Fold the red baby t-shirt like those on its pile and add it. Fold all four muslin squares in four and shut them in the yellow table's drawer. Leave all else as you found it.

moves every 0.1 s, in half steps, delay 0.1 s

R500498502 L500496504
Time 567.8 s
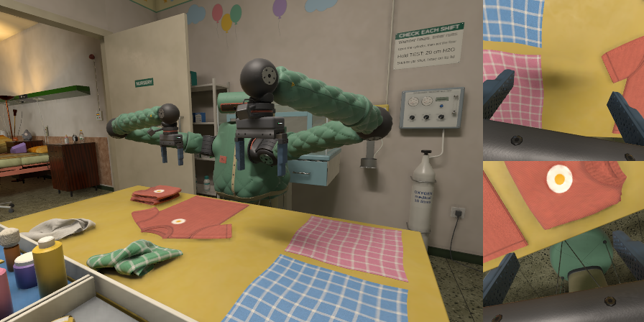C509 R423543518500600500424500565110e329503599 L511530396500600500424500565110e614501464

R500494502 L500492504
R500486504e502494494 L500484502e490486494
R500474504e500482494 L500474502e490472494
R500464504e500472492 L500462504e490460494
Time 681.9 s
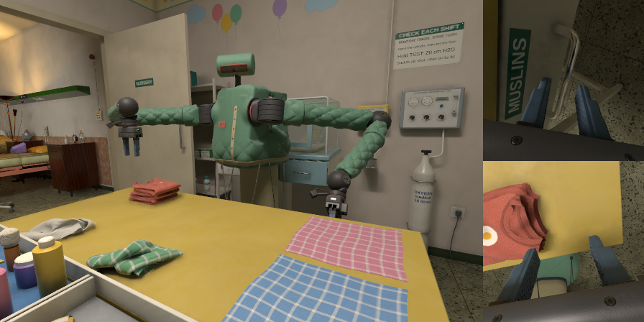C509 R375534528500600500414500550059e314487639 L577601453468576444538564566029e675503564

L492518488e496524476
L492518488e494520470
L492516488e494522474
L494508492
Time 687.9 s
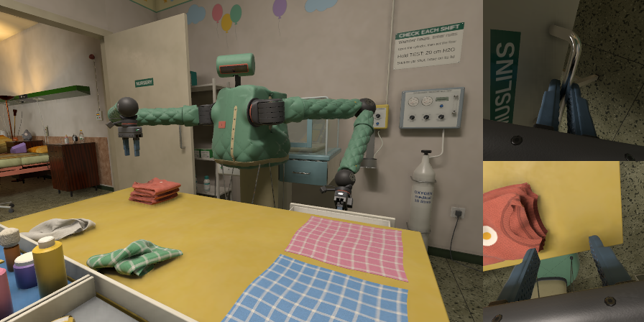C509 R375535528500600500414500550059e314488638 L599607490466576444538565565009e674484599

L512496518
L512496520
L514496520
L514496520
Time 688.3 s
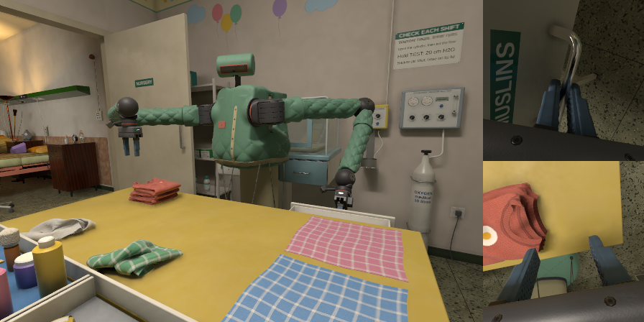C509 R375535528500600500414500550059e314488638 L600607492467576444538565565009e674483601

L512496518
L512496518
L512496520
L514496520
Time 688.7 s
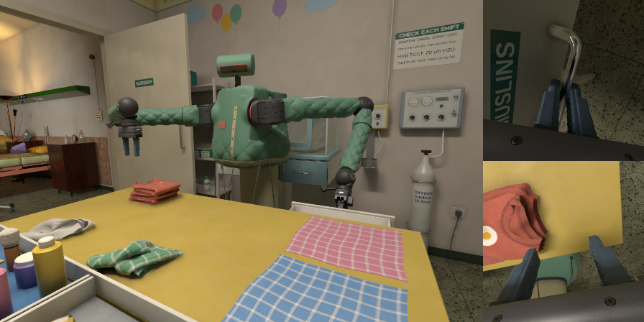C509 R375535528500600500414500550059e314488638 L601607494467576444538565565009e673482603

L514496520
L514496520
L514496520
L514496520
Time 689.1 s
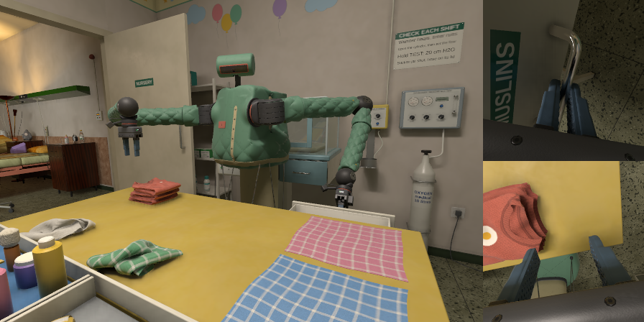C509 R375535528500600500414500550059e314488638 L603607496467576444538565565009e673480604

L512496520
L512496520
L512496518
L512496518
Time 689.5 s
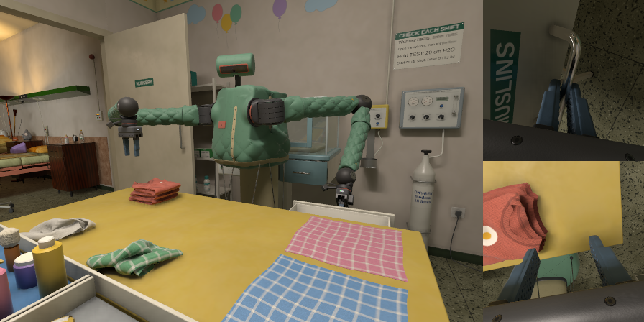C509 R375534528500600500414500550059e314488638 L604607498467576444538565565009e672479606

L512496518
L514496520
L514496520
L514496520
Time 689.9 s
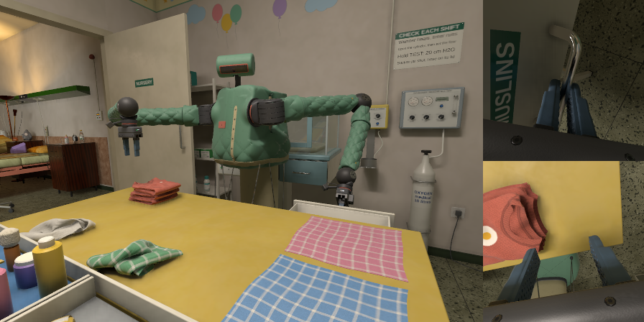C509 R375535528500600500414500550059e314488638 L605607500467576444538565565009e672476606

L512496518
L512496518
L512496520
L514496520
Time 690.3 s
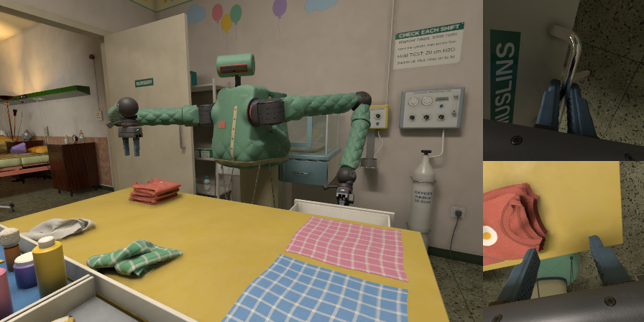C509 R375535528500600500414500550059e314488638 L607607503467576444538565565009e672474606

L514496520
L514496520
L512496518
L512496518
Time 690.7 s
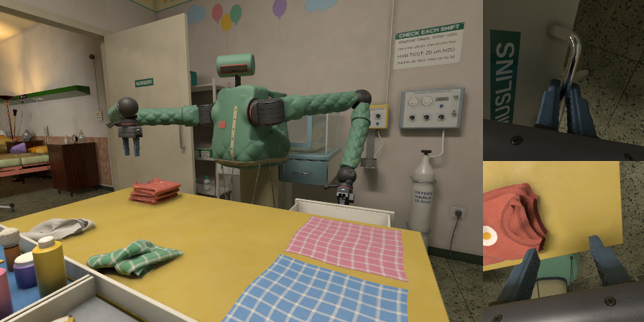C509 R375535528500600500414500550059e314488638 L608607505467576444538565566009e672471606

L514496520
L514496520
L514496520
L512496520
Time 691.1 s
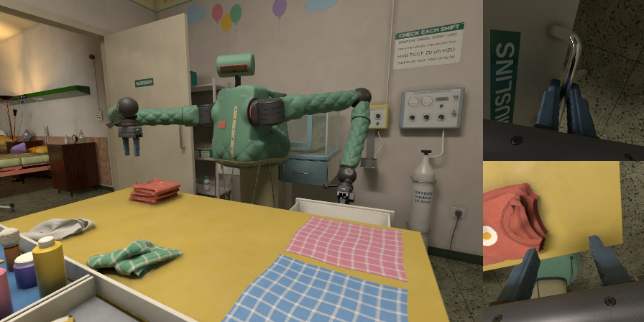C509 R375535528500600500414500550059e314488638 L609607507467576444538565566009e671469606

L512496518
L512496518
L514496520
L514496520
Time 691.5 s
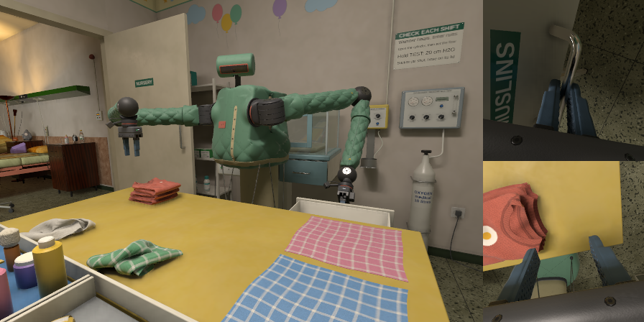C509 R375534528500600500414500550059e314488638 L610607509467576444538565566009e671467606

L514496520
L514496520
L514496520
L512496518502500498500
